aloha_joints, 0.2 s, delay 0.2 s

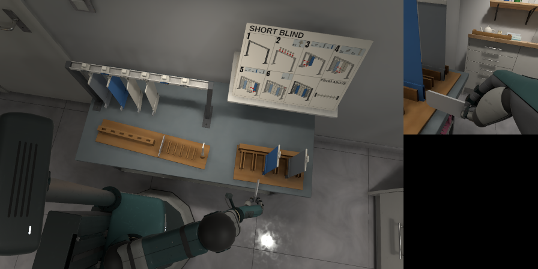R joints -27 54 126 -56 43, 506 269 64, 18 56 -81, 98 -11 14, 0, tips 15 42 124, 21 54 125, 5 53 125. Torso joints 658. Base. Camera 267 176 1316, -3 27 -96, 99 15 1
[-0.478, 0.934, 2.202, -0.969, 0.753, 0.00, 0.015, 0.042, 0.124, 0.021, 0.054, 0.125, 0.005, 0.053, 0.125, 0.658, 0.000, 0.000, 0.000]

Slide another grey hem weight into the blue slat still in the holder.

[-0.478, 0.933, 2.205, -0.973, 0.753, 0.00, 0.020, 0.083, 0.098, 0.019, 0.026, 0.108, 0.006, 0.038, 0.116, 0.658, 0.035, 0.000, 0.003]
